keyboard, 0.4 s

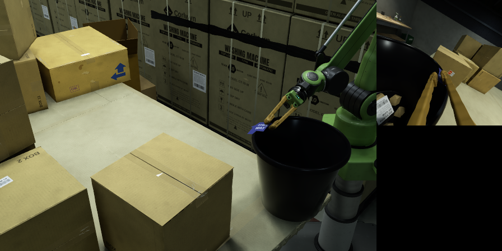R 269 706 1118, -65 20 -73, -65 -64 40, 7. Camera 1912, -1 54 84, 100 2 0

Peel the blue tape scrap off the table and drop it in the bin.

> d1 f2 s1 x7
